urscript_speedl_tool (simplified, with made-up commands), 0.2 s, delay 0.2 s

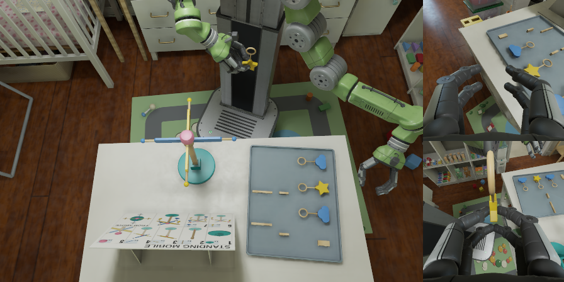R 53 917 686, 69 71 -14, -20 -1 -98, 6, tips 18 -10 146, 18 11 146, -18 5 143, -18 -5 144. L 478 1096 298, -41 64 -65, -85 -1 53, 41, tips 19 29 147, 18 -29 147, -18 -29 146, -18 29 147. Base. Camera 1201, -6 91 40, 100 7 0

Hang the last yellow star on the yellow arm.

right: speedl(in_tool([-0.002, 0.003, -0.001, 0.00, 0.00, 0.00]), a=5)
right: rq_move(255)
right: set_thumb([0.000, 0.000, 0.000])
right: set_index([0.000, 0.000, -0.005])
right: set_middle([0.000, 0.000, 0.000])
right: set_ring([0.000, 0.000, 0.000])
left: speedl(in_tool([0.002, 0.001, 0.002, 0.00, 0.00, 0.00]), a=5)
left: rq_move(171)
left: set_thumb([0.000, 0.000, 0.000])
left: set_index([0.000, 0.000, 0.000])
left: set_middle([0.000, 0.000, 0.000])
left: set_ring([0.000, 0.000, 0.000])
set_base([0.141, -0.241, 0.23])
